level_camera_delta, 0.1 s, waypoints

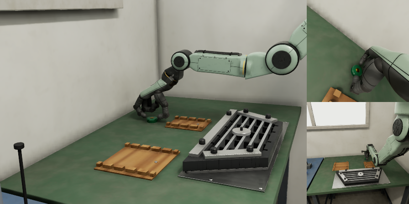R -19 407 1315, 0 100 0, -90 0 43, 29, tips 22 23 129, 22 89 130, 8 53 89, -13 48 80. Base. Camera 417, -1 25 97, 100 4 0

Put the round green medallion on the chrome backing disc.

R500510500500499500493t501505500i501495500m500500500r500500499 B499500500
